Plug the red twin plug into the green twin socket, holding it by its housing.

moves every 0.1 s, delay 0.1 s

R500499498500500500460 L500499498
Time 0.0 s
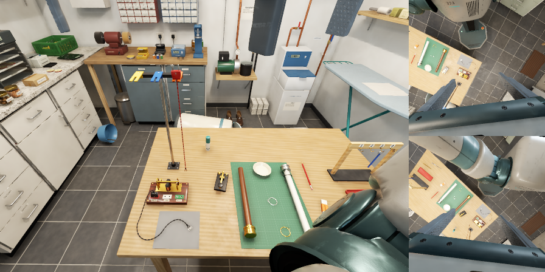C540 R528514305500600500418500443128e608473297 L442513306500600500418500443128e404464231

R499500499500500501460
R497501501499501503460
R494503506498503507466
R490505511496505511500
R487508516495506515500
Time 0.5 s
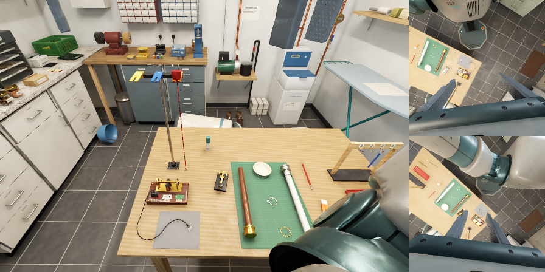C540 R528514306497600499417496444054e610474298 L442513306500600500418500443128e405464232

R484510519494507518500
R483510521493508520500
R482509522492508521500
R481509523492509522500
R481508523493509522500
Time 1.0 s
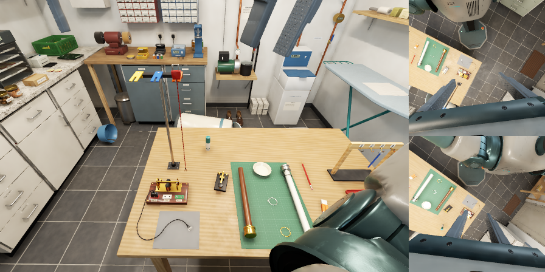C540 R520519316467594490416466456054e618487307 L442513306500600500418500443128e405464231

R481508524493509522500
R481507524493508522500
R481507525493508522500
R482506525493508521500 L499500498
R482505526493508521500
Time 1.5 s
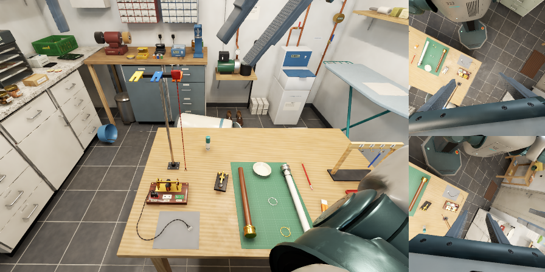C540 R513523326440579486426439470054e627506317 L442513305500600500418500443128e404464231

R482505526493508521500
R482505526492508522500
R482504526492508522500
R483504526492508522500
R483503527493509521500
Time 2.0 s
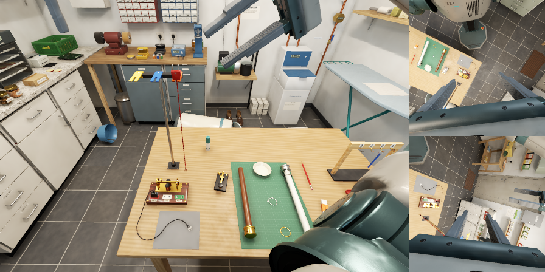C540 R504525339415552487450414488054e632530326 L442513305500600500418500443128e404464231

R483503528493508521500
R483503528492508521500
R483503528492508522500
R484503528492508522500
R485502528492508522500
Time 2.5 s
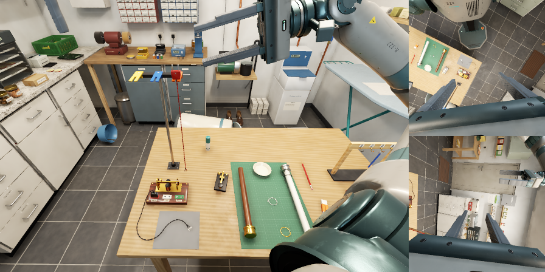C540 R498527351403524492475403502054e631554331 L442513305500600500418500443128e404464231

R486502527492508521500
R486502526492509521500
R487503526492509521500
R488503525492509521500
R489503524493509521500
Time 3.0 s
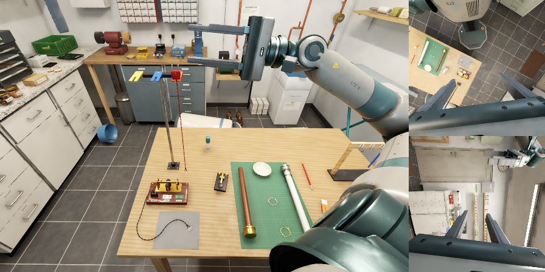C540 R492528363400492504508402515054e629573332 L442513305500600500418500443128e404464231

R490504523493510521500
R492505522493510521500
R493506521492511520500
R493506519492511520500
R493507516493511520500
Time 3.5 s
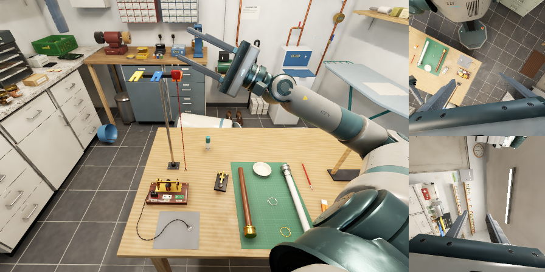C540 R487531375411461522544413523054e623588334 L442513305500600500418500443128e404464231

R492509515494511521500
R492511513494511521500
R491513511494512520500e450565500
R492514508495512520500e442571493
R492516506495511520500e433577484
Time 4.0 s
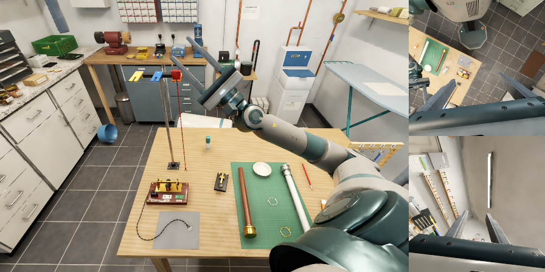C540 R484536382431439540571433520054e609606336 L442513305500600500418500443128e404464231

R492518505496510521500e425579474
R493520504497510522500e419576465
R493523504499510523500e419567460
R494526503500509523500
R494528503501508523500
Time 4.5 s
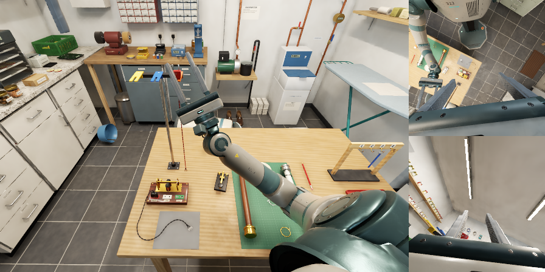C540 R481545385461423551591461510054e578639326 L442513305500600500418500443128e405464231

R494529501502506523500
R495528501503506522500
R496527500503505520500
R497521500503504516500
R498516499502502511500 L500499498
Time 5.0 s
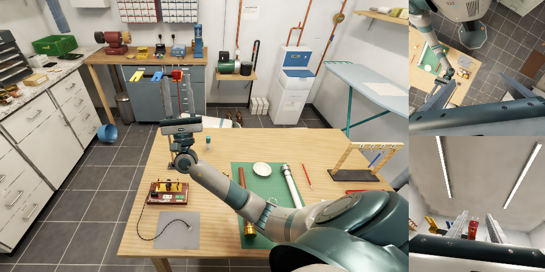C540 R479558386493414551600492501054e556649317 L442513305500600500418500443128e405464231

R499508499501502507500
hold
hold
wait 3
R501499498
R501498497
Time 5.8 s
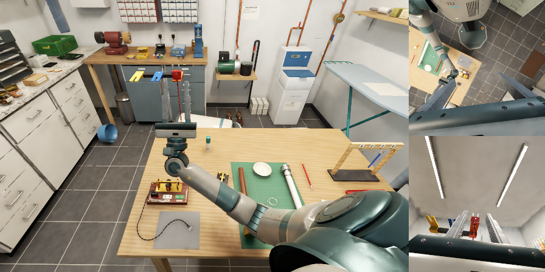C540 R479561387501413550600500498054e549649317 L442513305500600500418500443128e405464231

hold
R500498498
hold
hold
R500498502500500500492
R500497506
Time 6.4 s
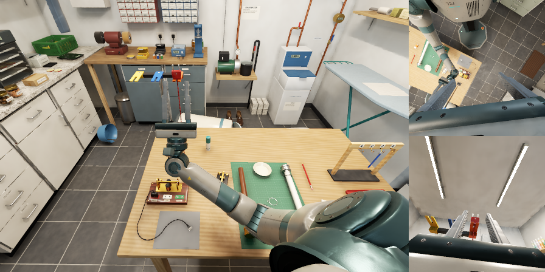C540 R479561386501414550600500498054e549650317 L442513305500600500418500443128e405464231

R500496511
R499495515501499500500
R499494517
R499494518
R500495515
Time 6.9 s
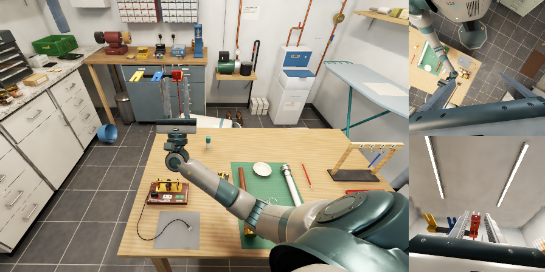C540 R479559392501413549600500499046e548647320 L442513305500600500418500443128e405464231

R500495511
R500497506
hold
hold
hold
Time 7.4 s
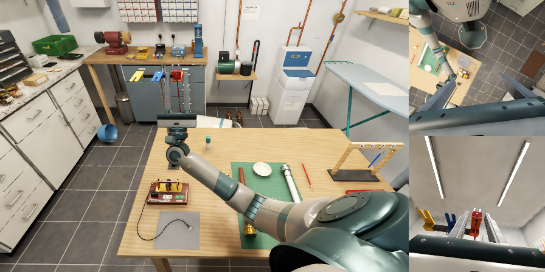C540 R479558397501413549600500499046e548645323 L442513305500600500418500443128e405464231

R500498498500500499460
R500498498500500499460
R500499498500500500466
hold
R500499498
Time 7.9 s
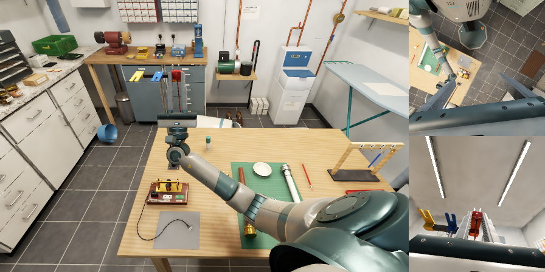C540 R479558397500413550600500499029e548646323 L442513305500600500418500443128e405464231

hold
hold
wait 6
R500497494
R500495489
R500494482
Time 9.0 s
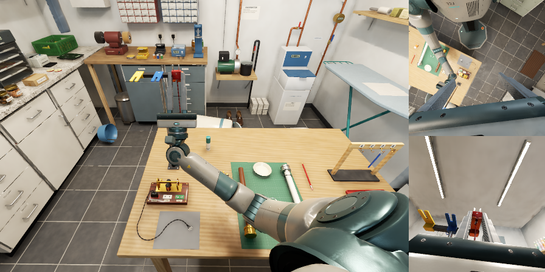C540 R478558396500413550600500499029e548646323 L442513305500600500418500443128e405464231

R500495476500500499500
R499500470501499497500
R499506466503498493500
R499517467506496488500
R499526471507494483500
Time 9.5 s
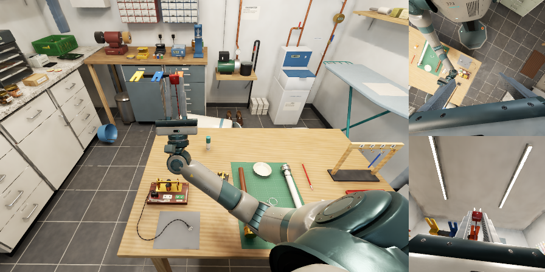C540 R478558385495413549600495501029e551649318 L442513305500600500418500443128e405464231

R499532477508493480500
R498535481508492479500
R497536485508492478500
R495538487507492478500
R495538490507493477500
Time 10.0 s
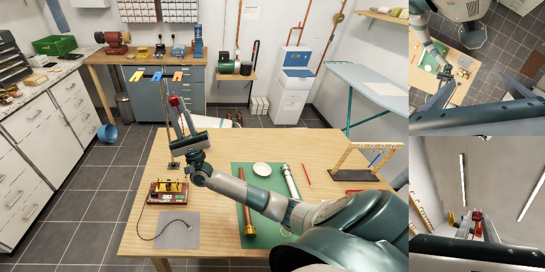C540 R477571377468413538595469508029e576644318 L442513305500600500418500443128e405464231

R494538491507493477500
R494538492507493477500
R494538493506493477500
R494538494505494477500
R494538494505494477500
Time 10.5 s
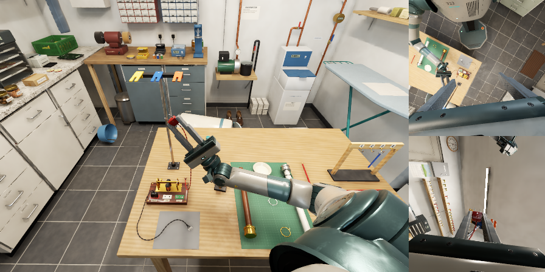C540 R475590373434429524575435513029e596630324 L442513305500600500418500443128e405464231

R494539494505494477500
R494539495505494476500
R494539495505495476500
R494539495505496476500
R494540494505497476500
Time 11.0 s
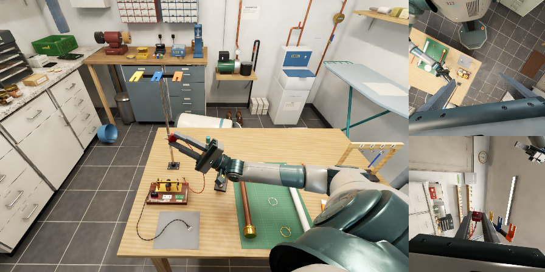C540 R472607371412454514547413513029e606616331 L442513305500600500418500443128e404464231

R494540494505497476500
R494540494504498475500
R493539494504498475500e505472516
R493539492504499475500e503473516
R494538492504500476500e501475516
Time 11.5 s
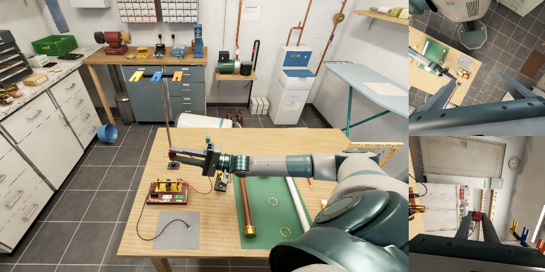C540 R469625370401487509514401508029e611605336 L442513305500600500418500443128e404464231

R495537491504502475500e501481511
R496535489504502476500e499490506
R497533488504503475500
R498531488504503476500
R500528489504503476500
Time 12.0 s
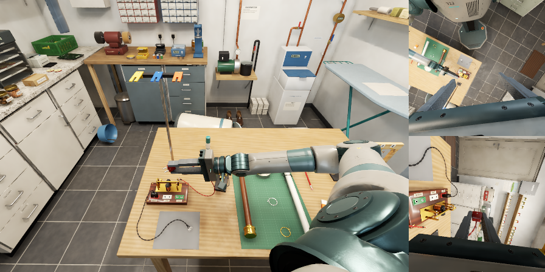C540 R467640366402519511481402503029e611599339 L442513305500600500418500443128e404464231

R503524489504502476500
R505521490503502475500
R506518490502501475500
R506515490502501475500
R507513489502501475500
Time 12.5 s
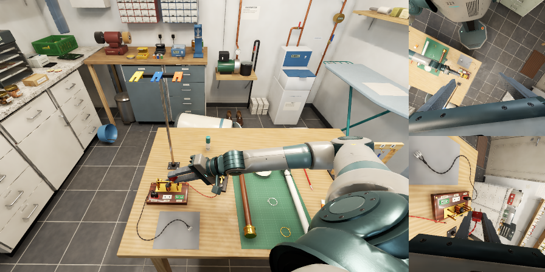C540 R469652362418554517445417499029e608598342 L442513305500600500418500443128e404464231

R507512488503501475500
R507511488503501475500
R507510488504502476500
R507508489505503476500
R508508490506503476500
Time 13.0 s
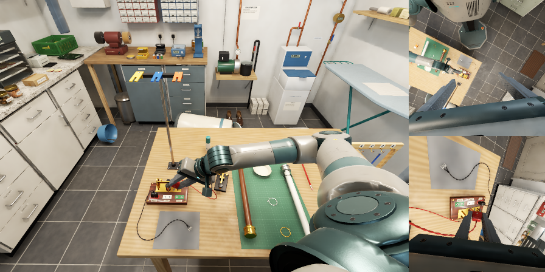C540 R472657358442579521419441498029e597599350 L442513305500600500418500443128e404464231

R509507490507504476500
R511508492508504476500
R512507494510504477500
R512507498511504478500
R513506502512505479500
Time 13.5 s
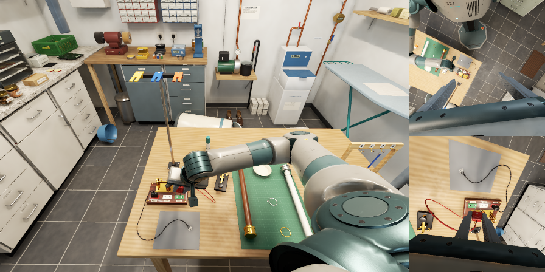C540 R477660355473591533404473497029e578604356 L442513305500600500418500443128e405464231

R512506506512505481500e457503509
R511505509511504483500e462494511
R509504509509503487500e471490510
R506502507506502491500e480490508
hold
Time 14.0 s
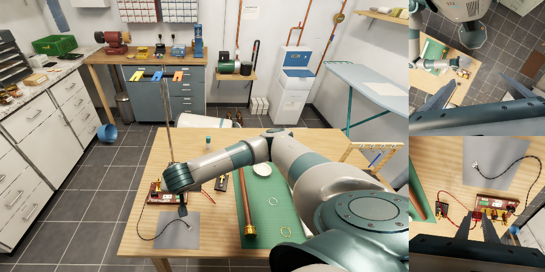C540 R482663358498588548400498500029e561604359 L442513305500600500418500443128e405464231

hold
R501499499
hold
hold
hold
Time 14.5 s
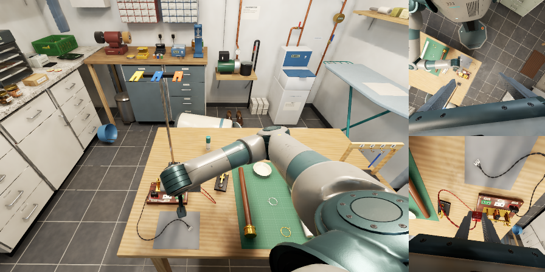C540 R482663359501587549400500501029e558603361 L442513305500600500418500443128e405464231

R497501499e495498501
R493505501e491495503
R486510503e483492505
R481514505e479491506
R481516503e479490506
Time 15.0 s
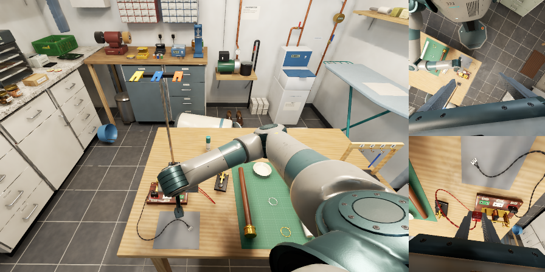C540 R479666360501587550400500501029e556601361 L442513305500600500418500443128e405464231

R485516502e484495503
R492514501
R497512500
R500507499
hold
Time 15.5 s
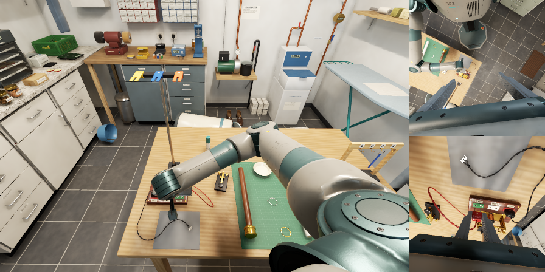C540 R475672361501587549400500501029e550600362 L442513305500600500418500443128e405464231

hold
hold
hold
hold
R500500499
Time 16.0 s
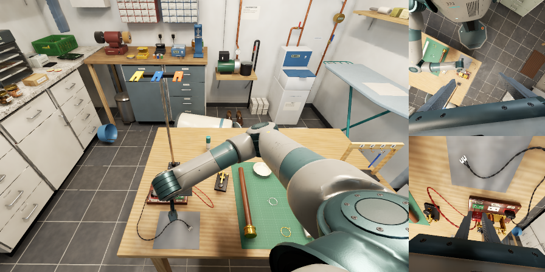C540 R475673361501587549400500501029e550600362 L442513305500600500418500443128e405464231

R499502499501500500500
R499504499
R499504499
R500505499
R500505499
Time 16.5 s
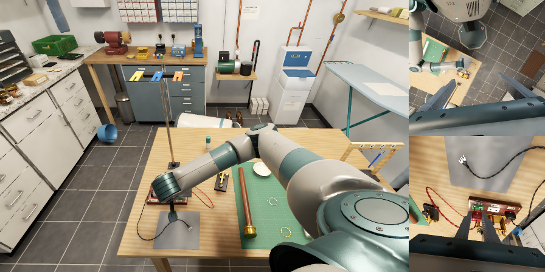C540 R474674361501587550400500501029e550601362 L442513305500600500418500443128e405464231

R500506499
R500506499
R500507498
R500506498
R500507498
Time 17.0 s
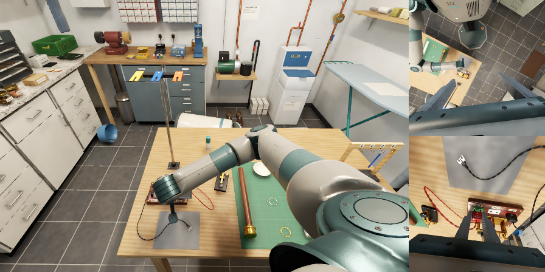C540 R474677361501586550400500501029e550602361 L442513305500600500418500443128e405464231

R500508498
R500509498
R500508498499499500500
R500509498
R500510498
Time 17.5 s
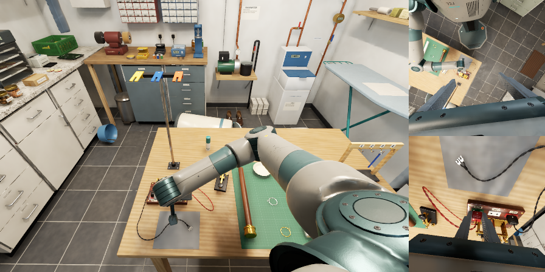C540 R474679362501586551400500501029e549603361 L442513305500600500418500443128e405464231

R500511498
hold
hold
hold
hold
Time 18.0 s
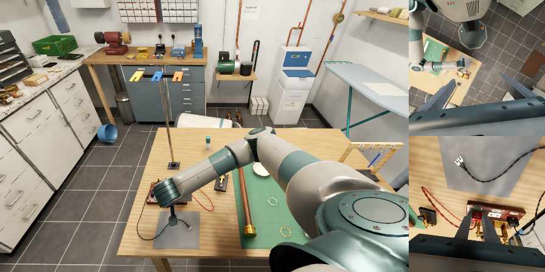C540 R474680362501586551400500501029e549604361 L442513305500600500418500443128e405464231

R500501498
R500496498
hold
R500495498
hold
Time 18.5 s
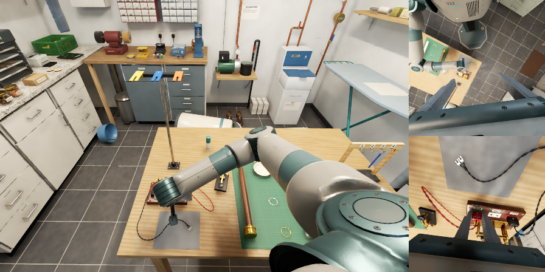C540 R474680361501587550400501501029e549603360 L442513305500600500418500443128e405464230

hold
hold
R500496498500500500529
R500497498
hold
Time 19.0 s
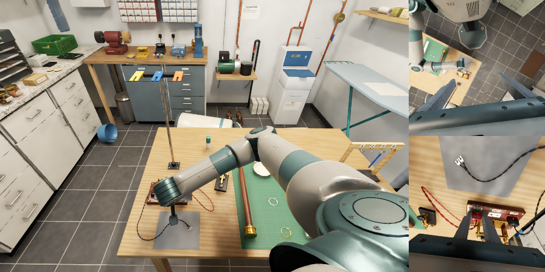C540 R474679361501587550400500501047e550603360 L442513305500600500418500443128e405464230

R500500498
R500497496
R500492492
R500483485e493494503
R500474479e486482508
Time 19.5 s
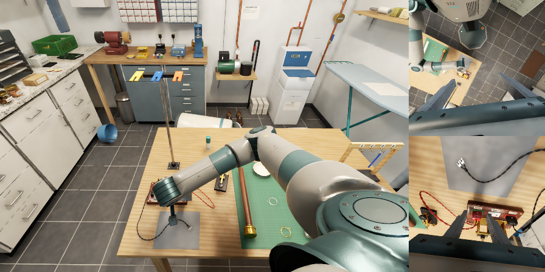C540 R474678360501587550400500501058e549603361 L442513305500600500418500443128e405464231

R500464479e481467514
R500457482e478455518
R500455489e479448518
R500458493e481447516
R500467497e488459511
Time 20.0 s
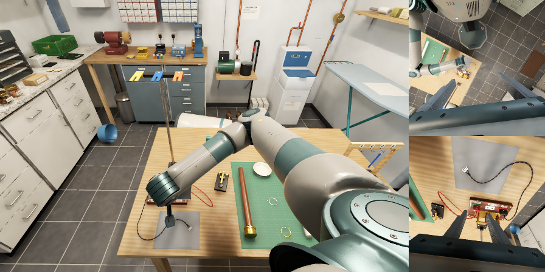C540 R474662353500586550400500501058e542590366 L442513305500600500418500443128e405464231

R501477498
R501487498
hold
hold
hold
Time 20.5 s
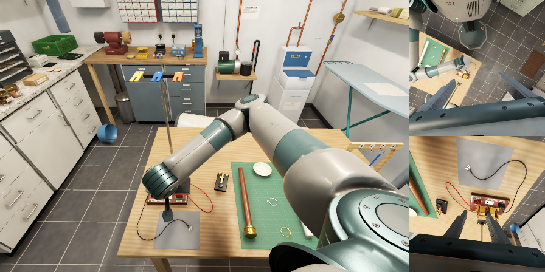C540 R474655352501587550400500501058e539579369 L442513305500600500418500443128e405464231

hold
hold
hold
hold
hold
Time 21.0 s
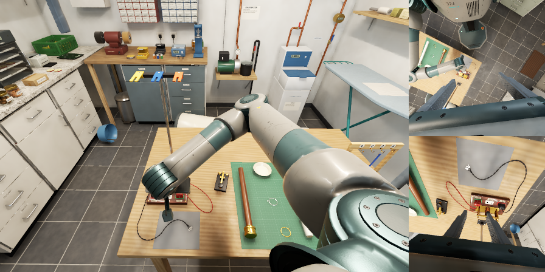C540 R474655352501587550400500501058e539579369 L442513305500600500418500443128e405464231

hold
hold
hold
hold
hold
